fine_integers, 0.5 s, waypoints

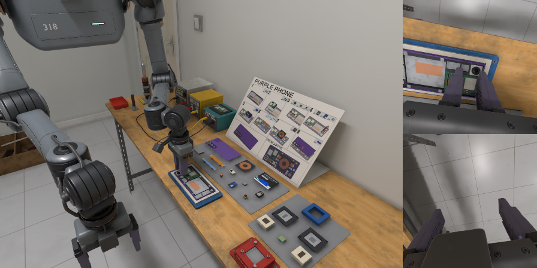R 598 -103 99, 0 0 -100, 0 -100 0, 94. L 353 195 43, 0 0 -100, -100 -1 0, 25. Base. Camera 973 -103 603, -73 45 -52, 53 85 -1
59793,-10256,9906,-31414,2,5,9400,35267,19534,4325,-22340,22011,-6,2525,0,0,0

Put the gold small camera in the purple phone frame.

59839,-10265,9929,-31415,2,1,9400,52071,30021,5314,-22480,21937,-4,2525,-7,10,0
